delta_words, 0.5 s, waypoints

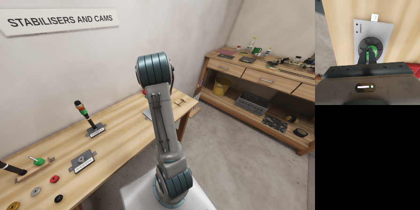R -9 559 586, -1 100 -1, -81 0 59, 7. Base. Camera 644, 0 68 73, 100 0 0

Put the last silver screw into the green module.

R right 13 down 1 away 49 ccw 33 tipleft 1 close 7 B500500500
